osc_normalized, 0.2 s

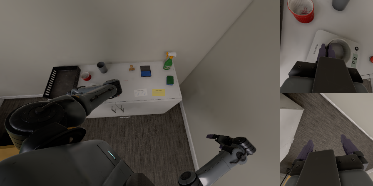R 524 -430 72, 0 0 -100, 0 -100 0, 94. L 172 636 61, 56 33 -76, 56 -82 6, 11. Camera 203 38 858, 29 25 -92, 66 -75 0

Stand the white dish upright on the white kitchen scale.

[0.000, 0.000, 0.000, 0.000, 0.000, 0.000, -1.00, 0.004, -0.001, -0.029, 0.000, 0.000, 0.000, 1.00]
